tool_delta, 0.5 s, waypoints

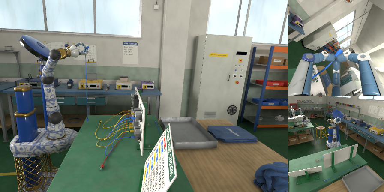R -451 -1 1427, 63 -19 75, 60 -50 -63, 5, tips 0 -10 133, 9 5 131, -8 6 133. Base. Camera 647, 1 24 97, 100 -4 0

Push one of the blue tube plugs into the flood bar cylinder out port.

R500500500500500500495t500503498i500500500m503497498 B500500500
